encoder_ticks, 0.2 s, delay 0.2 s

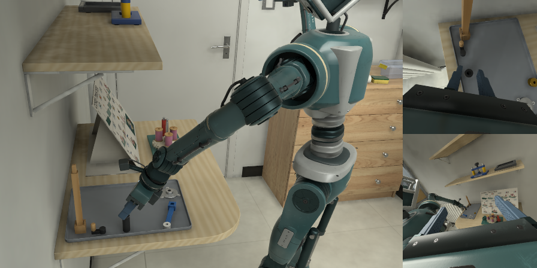R joints 47 48 21 110 -55 88 -7, 355 -270 572, 27 96 -7, 95 -28 -12, 110. L joints 50 103 -95 105 -136 20 62, 331 593 74, 51 21 -83, 38 -93 0, 34. Torso joints 499. Base. Camera -305 1224 729, 49 -76 -43, -83 -56 4
2579,2598,2282,3300,1426,3047,1972,110,2620,3223,972,3238,506,2270,2749,34,499,0,0,2048

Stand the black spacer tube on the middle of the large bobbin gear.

2578,2598,2283,3300,1427,3047,1972,110,2642,3184,927,3205,433,2265,2823,34,499,0,0,2048
